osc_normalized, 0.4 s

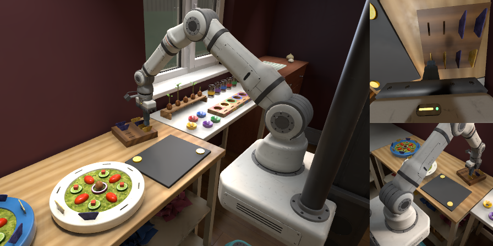R 678 15 884, -1 1 -100, 98 -20 -1, 0. Base. Camera -101 689 1406, 56 -69 -45, -77 -64 3

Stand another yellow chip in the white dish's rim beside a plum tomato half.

[-0.001, -0.004, -0.002, 0.000, 0.000, 0.000, 0.99, 0.000, 0.000, 0.000]
